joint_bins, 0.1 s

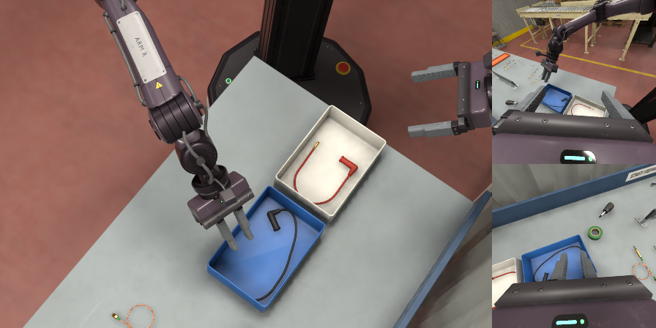R joints 60 61 -67 84 -41 -4 -105, 660 -301 174, 61 33 -72, 47 -88 0, 25. L joints 100 41 -88 84 -53 53 -136, 531 17 415, -20 -84 -50, -93 32 -18, 110. Torso joints 836. Camera 1073 -439 1610, -36 11 -93, 15 99 6

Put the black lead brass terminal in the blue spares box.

128 128 128 128 128 128 128 58 128 128 128 128 128 128 128 255 128
